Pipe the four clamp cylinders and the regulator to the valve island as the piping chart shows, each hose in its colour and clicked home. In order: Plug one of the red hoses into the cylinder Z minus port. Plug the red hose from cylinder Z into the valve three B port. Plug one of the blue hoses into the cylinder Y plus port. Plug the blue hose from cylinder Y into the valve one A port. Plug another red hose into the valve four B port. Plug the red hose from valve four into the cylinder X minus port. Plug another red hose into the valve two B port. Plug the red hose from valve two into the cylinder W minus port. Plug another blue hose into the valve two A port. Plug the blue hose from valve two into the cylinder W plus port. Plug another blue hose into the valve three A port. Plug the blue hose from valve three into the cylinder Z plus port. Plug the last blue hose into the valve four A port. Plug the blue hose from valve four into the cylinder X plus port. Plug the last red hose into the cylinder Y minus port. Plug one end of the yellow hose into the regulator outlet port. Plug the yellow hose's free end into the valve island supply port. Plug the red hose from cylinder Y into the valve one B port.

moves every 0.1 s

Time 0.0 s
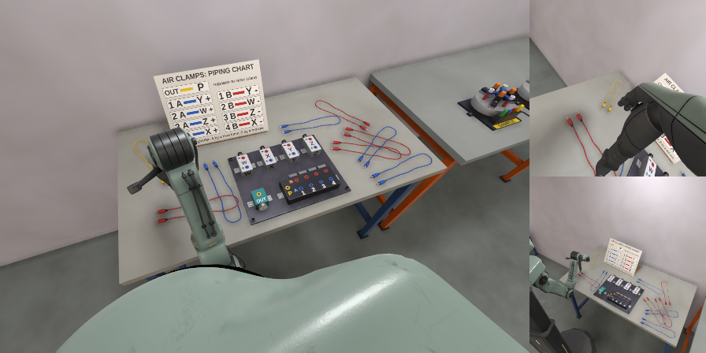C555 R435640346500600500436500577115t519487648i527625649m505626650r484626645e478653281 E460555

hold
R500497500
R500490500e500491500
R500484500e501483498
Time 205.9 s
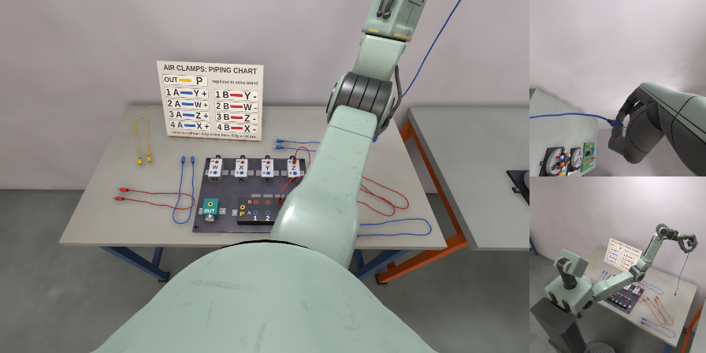C556 R617531399571568485543474586000t523542628i524568631m508554576r487552568e546569337 E500556

R500522515500494500500
R495525513500495501500
R491526511500495501500
R487529509500495502500
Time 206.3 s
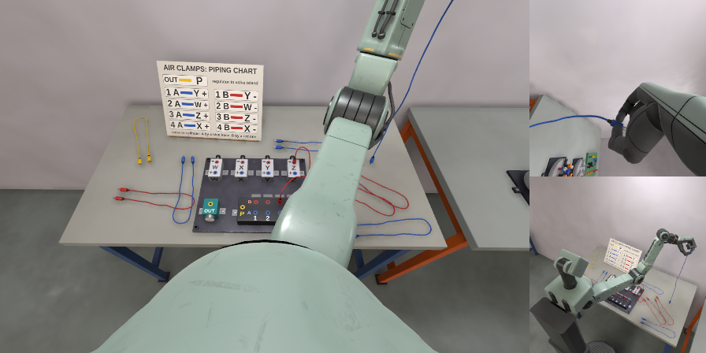C556 R616541405572569490537475590000t523542628i524568631m508554576r487552568e545577336 E500556

R482532504501496502500
R476535501501497503500
R467536499500498504500
R460535498499498504500
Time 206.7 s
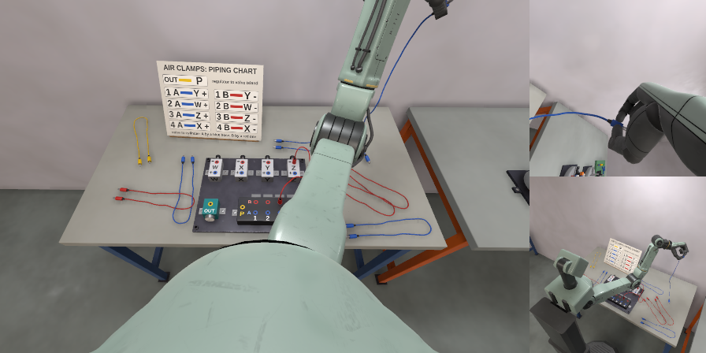C556 R605558407569572495532475591000t523542628i524568631m508554576r487552568e540591334 E500556

R455536497499497504500
R453536496500497504500
R452537496499497504500
R452537496499497505500
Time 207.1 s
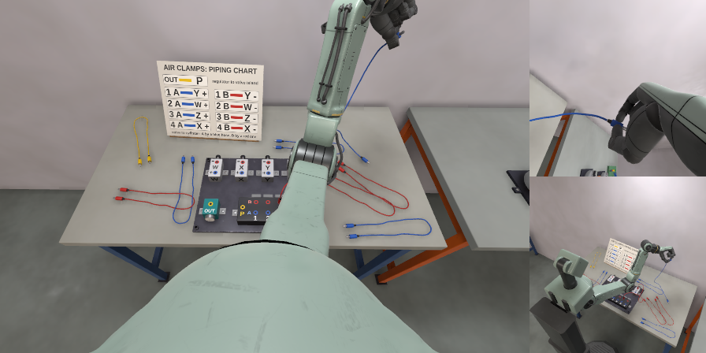C556 R587572405566575499529476593000t523542628i524568631m508554576r487552568e529607331 E500556

R454536495499496506500
R457536493499494508500
R462535490498491511500
R467535488497489514500
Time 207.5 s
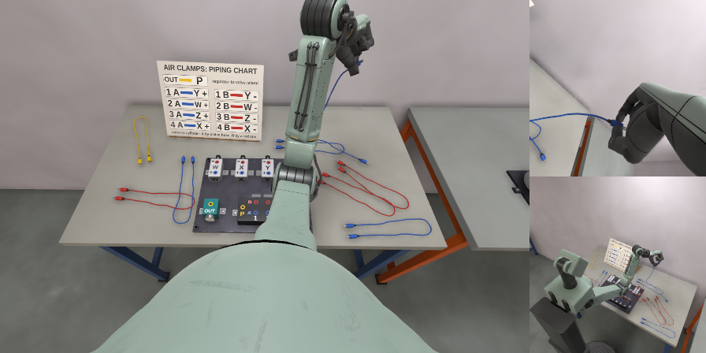C556 R565591402556582504521481596000t523542628i524568631m508554576r487552568e521620325 E500556

R475535486497488516500
R484535484497488517500
R495536484496489516500
R506537485496490514500
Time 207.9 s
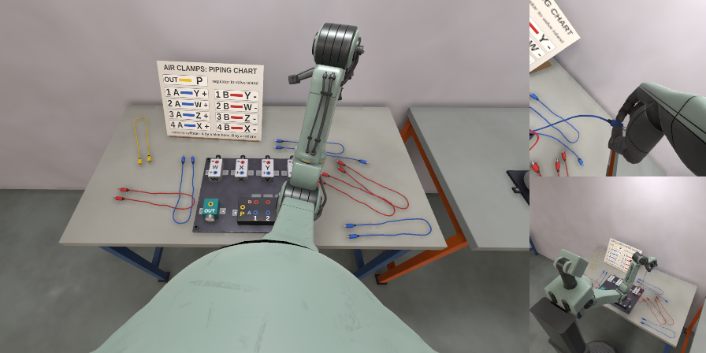C556 R556607396535593509507488599000t523542628i524568631m508554576r487552568e525628317 E500556

R516538487497492512500
R524539488497494510500
R529540489497495508500
R530541491498495507500
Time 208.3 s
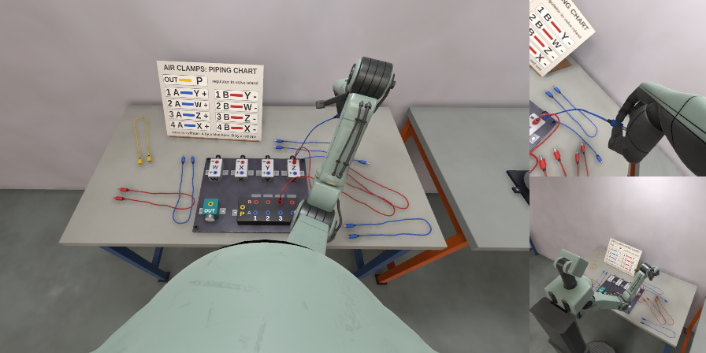C556 R564625390520598507498493600000t523542628i524568631m508554576r487552568e534635306 E500556

R530541494498495506500
R530541496498496505500
R530542499498497505500
R530543501499497505500
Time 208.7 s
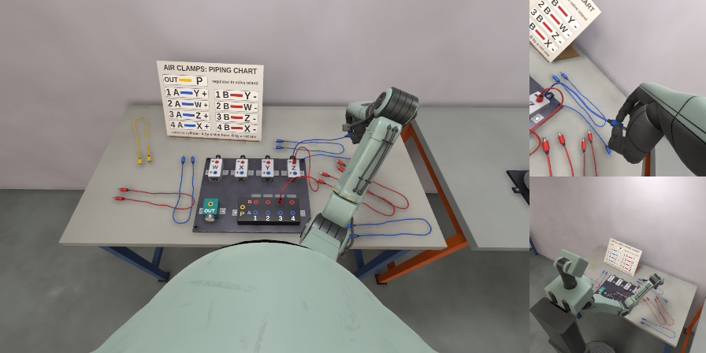C556 R577644389511599504491497600000t523542628i524568631m508554576r487552568e540638299 E500556

R530543502499497504500
R530543502499497503500
R530543502499497503500
R530542503499497503500
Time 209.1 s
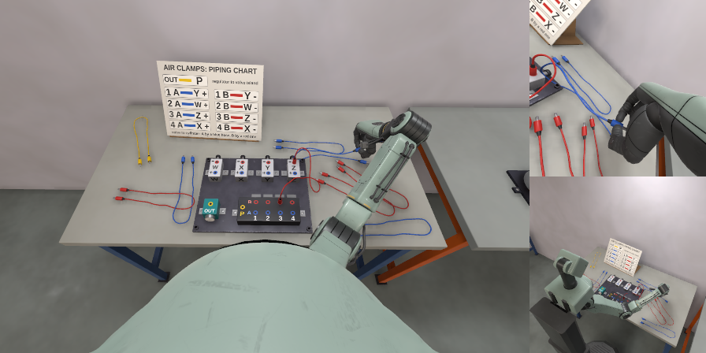C556 R590663389504600502486499599000t523542628i524568631m508554576r487552568e546637297 E500556

R529539503499498503500
R528535503499499502500
R525532503500499501500
R524529503
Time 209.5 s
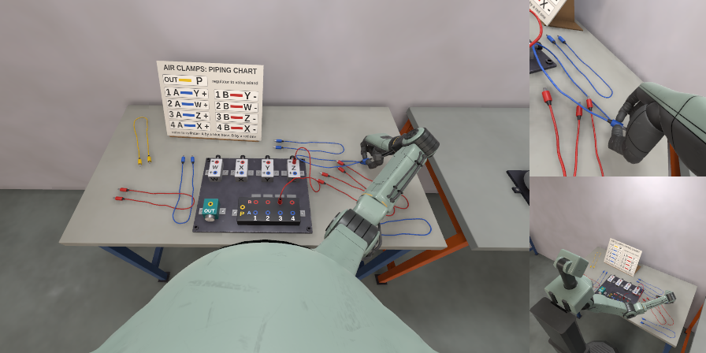C556 R601678390500600500484500599000t523542628i524568631m508554576r487552568e554630299 E500556

R520524503
R516520503500500499500
R511515503
R506511502
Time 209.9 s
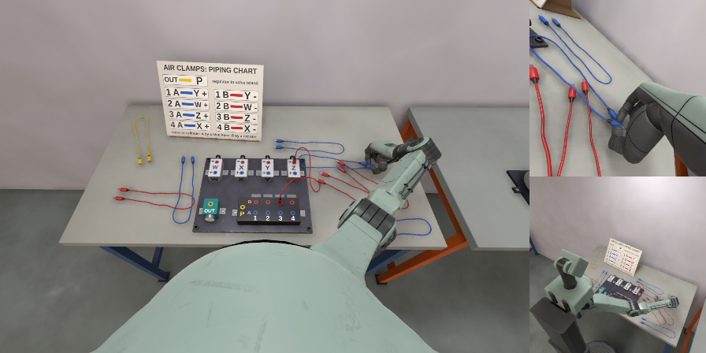C556 R610690392499600500484500599000t523542628i525568631m508554576r487552568e560622302 E500556

R503508500
R501508500
R499508501
hold
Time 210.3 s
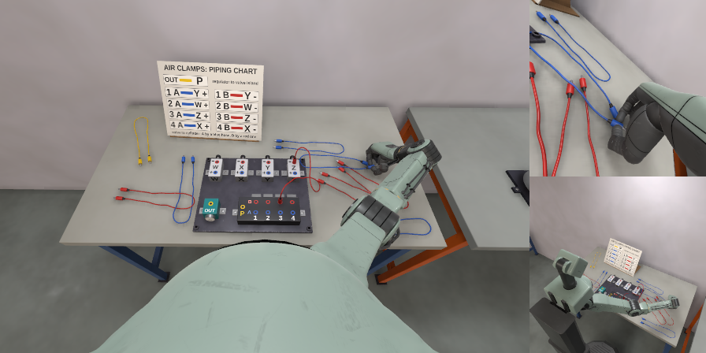C556 R611690392500600501484499599000t523541628i525567630m508554576r487552568e562621303 E500556

hold
hold
hold
hold
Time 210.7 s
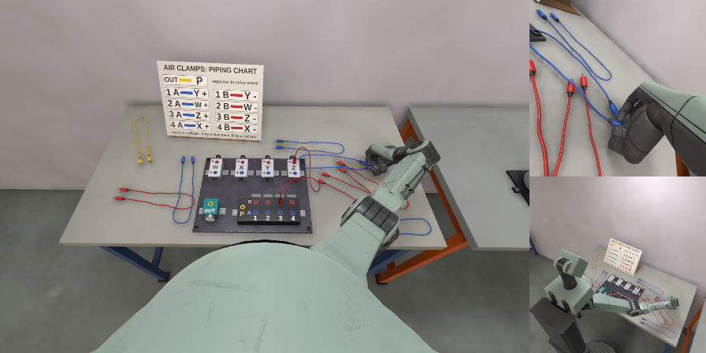C556 R611692392500600500484500599000t523541628i525567630m508554576r487552568e561621302 E500556

R500500500500500500500
hold
hold
hold
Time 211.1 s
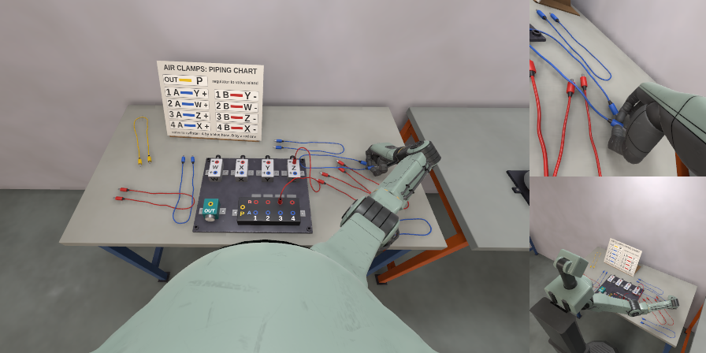C556 R611692391499600500484499599000t523541628i525567630m508554576r487552568e561621302 E500556

Rt501507497i501493496
R499501501t500502499i500497499
R498501502t500499500i500501500
hold
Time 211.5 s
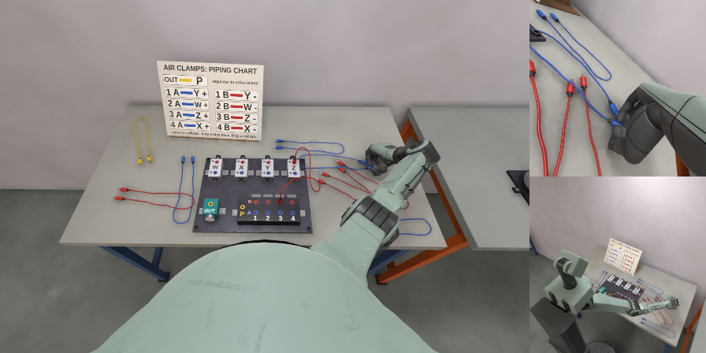C556 R611692392499600500484500599001t522541628i525567630m508554576r487552568e561621302 E500556

Rt500499500i500501500
R500501500t500499500i500502500
Rt500497500i499504500
Rt500493500i498511500m500499504r500498503
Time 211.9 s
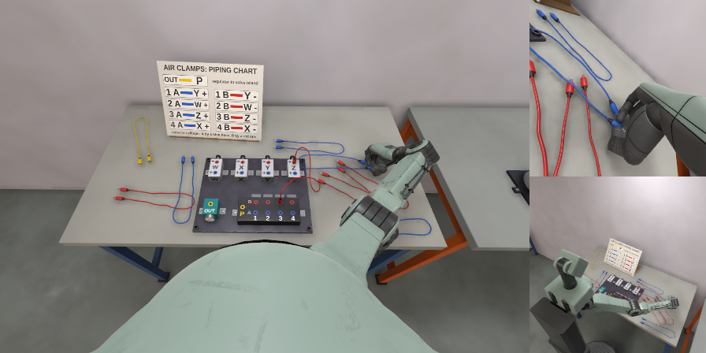C556 R611692392500600500484500599003t522539628i525569630m508554576r487552568e561621302 E500556

Rt500492500i498513500m500500507r500497507
Rt500496500i498512500m500500507r500497508
Ri499508501m500500507r500498507
Rt500501500i499505501m500499506r500499505
